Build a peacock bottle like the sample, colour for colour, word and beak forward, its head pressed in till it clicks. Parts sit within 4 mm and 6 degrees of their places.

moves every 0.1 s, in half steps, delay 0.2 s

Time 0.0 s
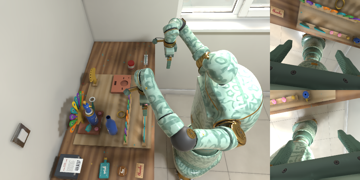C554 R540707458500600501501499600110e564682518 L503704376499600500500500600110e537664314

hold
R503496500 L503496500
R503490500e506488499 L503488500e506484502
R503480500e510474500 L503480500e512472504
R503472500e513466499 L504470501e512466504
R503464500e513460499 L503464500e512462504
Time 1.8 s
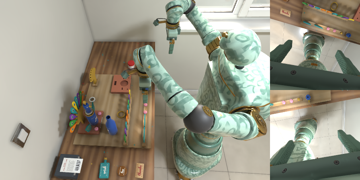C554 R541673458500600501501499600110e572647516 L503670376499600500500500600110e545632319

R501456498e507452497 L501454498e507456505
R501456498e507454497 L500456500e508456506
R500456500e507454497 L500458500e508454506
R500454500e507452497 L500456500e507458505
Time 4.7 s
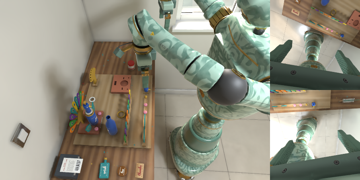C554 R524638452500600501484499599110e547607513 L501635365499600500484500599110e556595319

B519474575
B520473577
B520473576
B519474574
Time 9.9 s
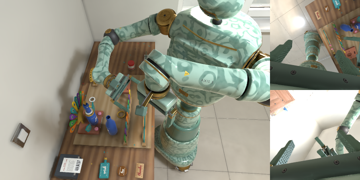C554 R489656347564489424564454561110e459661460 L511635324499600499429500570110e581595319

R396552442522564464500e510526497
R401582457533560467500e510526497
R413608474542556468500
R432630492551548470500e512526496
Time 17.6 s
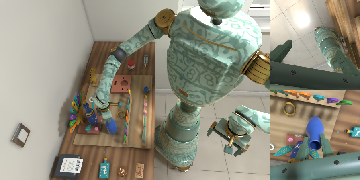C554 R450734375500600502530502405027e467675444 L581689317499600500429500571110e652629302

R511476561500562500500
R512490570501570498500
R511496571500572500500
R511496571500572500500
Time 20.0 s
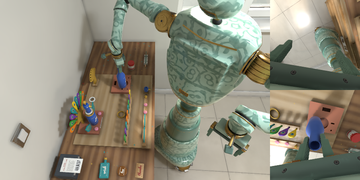C554 R464726465500600501482499598027e482625516 L581689317499600500429500571110e652629302

R504522532501534498500
R501532513
R500522503
R500506500
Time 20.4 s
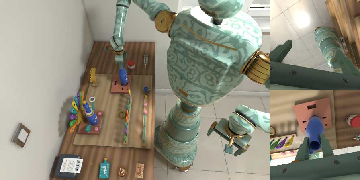C554 R465732472501600501503499600027e483623516 L581689317499600500429500571110e652629302

R501498498
hold
R501498498499500502500
R504496498
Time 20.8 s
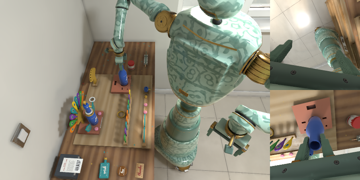C554 R465732471501600501503499600027e483624516 L581689317499600500429500571110e652629302

R505496496
R504500498500500503500
R501504498
R500506500
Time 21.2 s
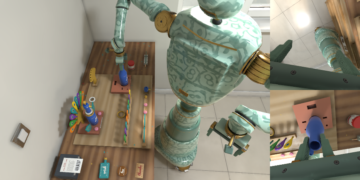C554 R466732471499600501503499600027e483624516 L581689317499600500429500571110e652629302

R500508500
hold
R502500501
hold
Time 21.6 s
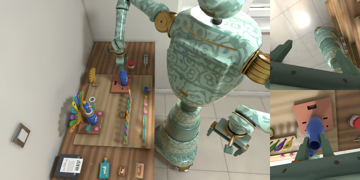C554 R466734471499600501503499600027e482625516 L581689317499600500429500571110e652629302

hold
R500510500
R500518500
R502512501
R502504501501500498517
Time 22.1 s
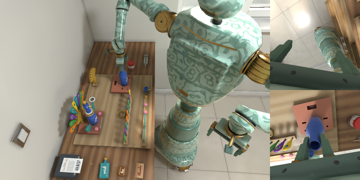C554 R466736471499600501503499600027e481627515 L581689317499600500429500571110e652629302

hold
hold
hold
R500498500
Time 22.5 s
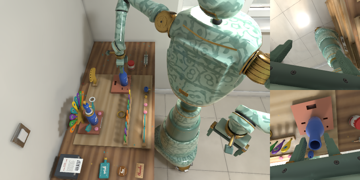C554 R466737471500600501503499600044e481627515 L581689317499600500429500571110e652629302

R500484500
R500470500
R502456501
R502450494499500502500
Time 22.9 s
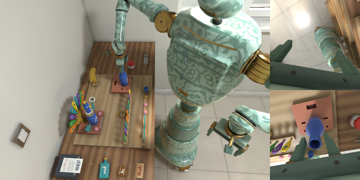C554 R466734471500600501503499600044e482625516 L581689317499600500429500571110e652629302

R497466469498498506500
R492490438500498510500
R491514415501496513500
R489528407499496516500
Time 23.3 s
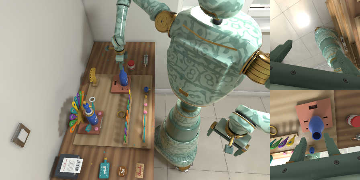C554 R465727464495600501502499600044e482624516 L581689318499600500429500571110e652629302

R490534403497496518500
R494534403499494519500
R511534408499494519500
R528536415498494520500e478596438
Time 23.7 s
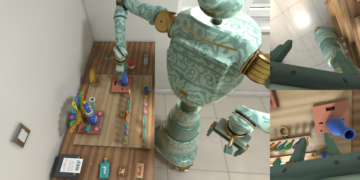C554 R464734443483598500498500600044e473646507 L581689317499600500429500571110e652629302

R553534435500494522500
R575530455500494522500
R589526474499496519500
R595522486497496518500
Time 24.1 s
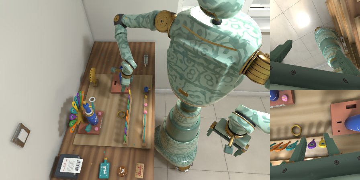C554 R472740429469595498494500600044e471666494 L581689317499600500429500571110e652629302

R597522490497494518500
R593526489500494517496e564598474
R578544486500496517500e588600486
R561564482500496517496e596586492
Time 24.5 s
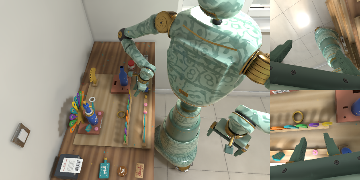C554 R495746425455589495489501599040e480686487 L581689317499600500429500571110e652629302

R539578483500496517500e582564491
R520582485501496513500e562544492
R507568490e541526497
R500548497499498502500e523510502
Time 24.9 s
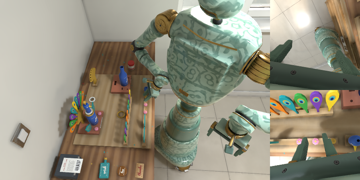C554 R505760421446584493488500599036e499702485 L581689317499600500429500571110e652629302

R499526502e508502503
hold
hold
hold
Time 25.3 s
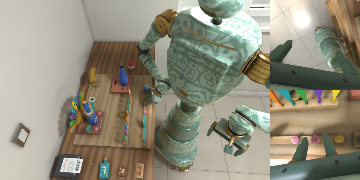C554 R505769421444583493486500599036e502703485 L581689317499600500429500571110e652629302

hold
hold
R500508500
R500516500
R500520500
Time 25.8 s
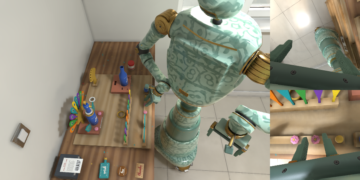C554 R505769421445583492486500599036e502703485 L581689317499600500429500571110e652629302

R501520498
R500514500
R500506500
R500502500
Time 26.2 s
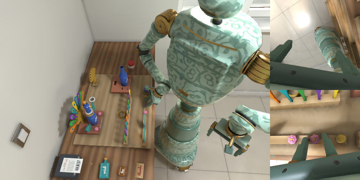C554 R505774420444583492486500599036e502704483 L581689317499600500429500571110e652629302

hold
hold
R500500500500500500484
hold
hold
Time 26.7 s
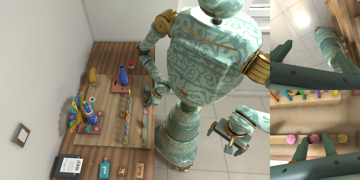C554 R505774420444583492486500599036e502704483 L581689317499600500429500571110e652629302

hold
R500488500
R500468500500500500497
R494458515
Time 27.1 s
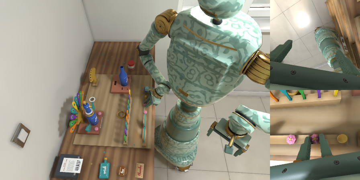C554 R505774420444583493486500599022e502704484 L581689317499600500429500571110e652629302

R481460541e472468539
R469470566
R460484582500500500500
R456494587
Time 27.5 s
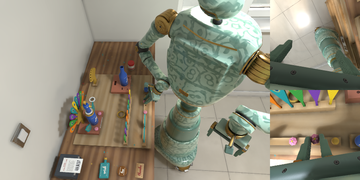C554 R503765426445583492486500599022e497697492 L581689317499600500429500571110e652629302

R457496589e454426551
R457494589e457422543
R456494587e465422539
R457494589
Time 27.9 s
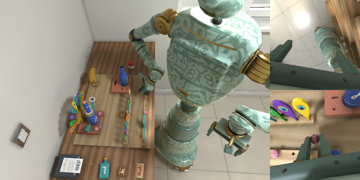C554 R493764446445583492486500599022e488681504 L581689317499600500429500571110e652629302

R457494589
R457494589
R458494588
R460498585
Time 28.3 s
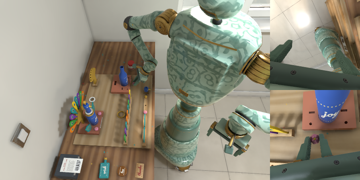C554 R483762465445583492486500599022e482664511 L581689317499600500429500571110e652629302

R464504575
R474512555
R487524525
R498526506
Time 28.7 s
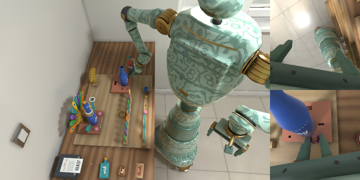C554 R474763483445583492486500599022e481654513 L581689317499600500429500571110e652629302

hold
R501502498
hold
hold
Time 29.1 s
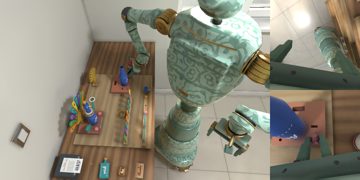C554 R474767484445583493486499599022e481657513 L581689317499600500429500571110e652629302

hold
R501504498
R501508498503500500500
R500510500
R500510500
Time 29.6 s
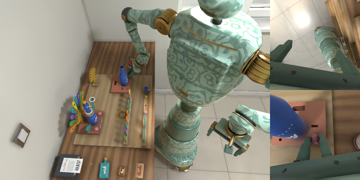C554 R474768484445584493486498599022e482658513 L581689317499600500429500571110e652629302

R500506500
R500502500
hold
hold
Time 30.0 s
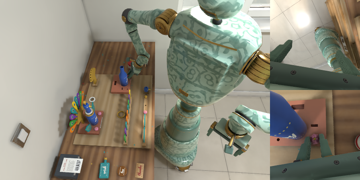C554 R474769484446584494486498599022e482659512 L581689317499600500429500571110e652629302

R500510500
R500518500
R500514500
R502504501500500500512
hold
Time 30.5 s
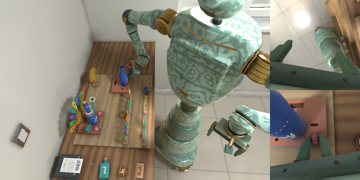C554 R474772484446584493486498599022e483662512 L581689317499600500429500571110e652629302

hold
hold
R502498501
R513480502
R526464498
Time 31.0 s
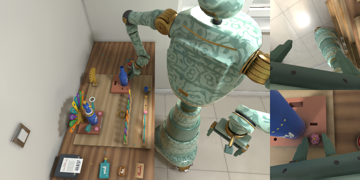C554 R474772484446584494486498599034e483662512 L581689317499600500429500571110e652629302

R534464472
R536470445
R534482424
R530492409e505550482
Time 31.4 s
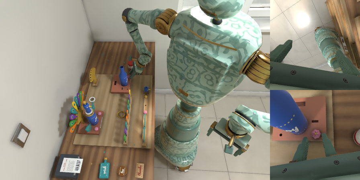C554 R480765480446584494486498599034e483660513 L581689318499600500429500571110e652629302

R530496404e508562474
R530496404497500500500e513566470
R529496406
R528496405
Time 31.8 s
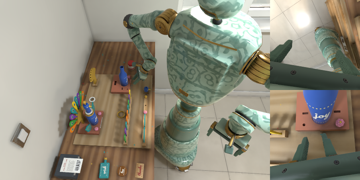C554 R487763460445583493486498599034e485673507 L581689317499600500429500571110e652629302

R530498404
R530496404
R529496406e531568441
R529496406e531564434
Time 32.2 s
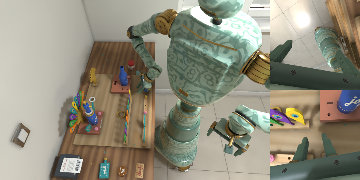C554 R494763439445583493486499599034e491689498 L581689317499600500429500571110e652629302

R530496404e538562432
R529498406e540556428
R526506413e537546430
R523516428e530534436
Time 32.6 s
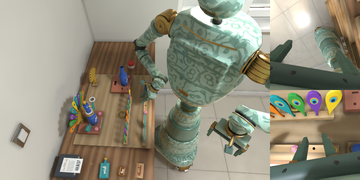C554 R500762418445583493486499599034e500703483 L581689317499600500429500571110e652629302

R514528459e514516459
R505532486e500504483
R500520500
hold
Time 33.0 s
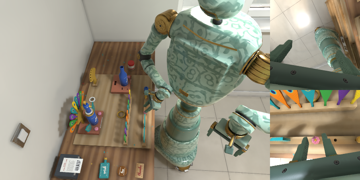C554 R504767405444583493486499599034e504708473 L581689317499600500429500571110e652629302

hold
R500500500
R500502500
R500508500
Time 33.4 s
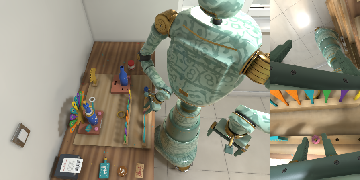C554 R504769405445583493486500599034e504708473 L581689317499600500429500571110e652629302

R502516501
R502520501499498502500
R500522500
R500516500
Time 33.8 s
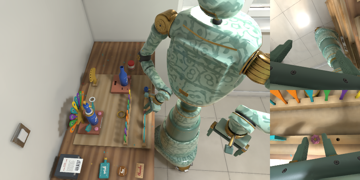C554 R504772406444583492486500599034e504708472 L581689317499600500429500571110e652629302

hold
R502502501
R502500501500500500486
hold
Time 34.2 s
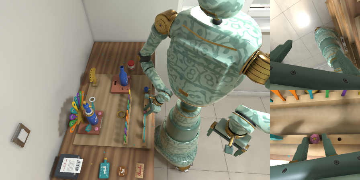C554 R505774405444583492485500599033e504708471 L581689317499600500429500571110e652629302

hold
R499500502
R499496502500500500497
R500480500
R498458503e495496511
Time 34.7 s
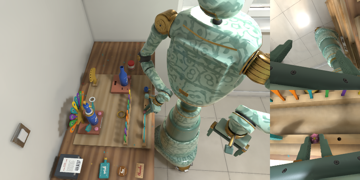C554 R504774406444583492485500599022e504708472 L581689317499600500429500571110e652629302

R489438519e485486529
R476426537
R465426554
R459430566
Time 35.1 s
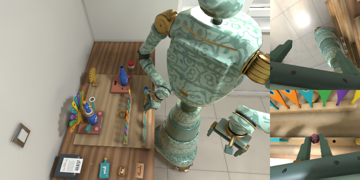C554 R501759411445583492485500599022e501705478 L581689317499600500429500571110e652629302

R453440574e452440572
R448454581e442422572
R444472587e442408572
R441488591e449396567
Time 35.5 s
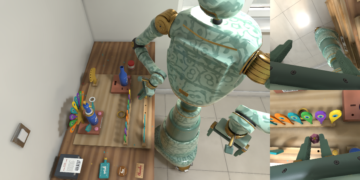C554 R492748425445583491485500599022e491692494 L581689317499600500429500571110e652629302

R443496592e455390557
R445502589
R449524579
R456548569
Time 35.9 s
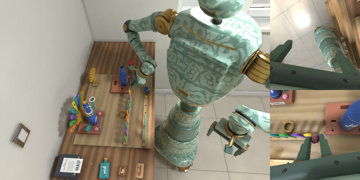C554 R479747445444583492485500599022e481668507 L581689318499600500429500571110e652629302

R471568548
R486576524
R496564509
R500544503
